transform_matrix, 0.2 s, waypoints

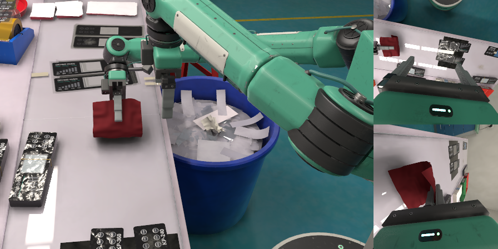R 700 -312 835, 2 85 -53, 0 53 85, 2. L 616 -28 1121, 0 0 -100, 0 100 0, 110. Camera 725 739 1679, -16 -76 -63, -99 15 7
right matrix: -1.000 0.003 0.018 0.700 0.017 0.531 0.847 -0.312 -0.007 0.847 -0.531 0.835; gripper: 0.002
left matrix: -1.000 0.000 -0.002 0.616 0.000 1.000 0.002 -0.028 0.002 0.002 -1.000 1.121; gripper: 0.110

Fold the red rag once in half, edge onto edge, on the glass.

right matrix: -1.000 0.003 0.017 0.700 0.016 0.531 0.847 -0.312 -0.007 0.847 -0.531 0.822; gripper: 0.000
left matrix: -1.000 0.000 -0.001 0.616 0.000 1.000 0.001 -0.028 0.001 0.001 -1.000 1.121
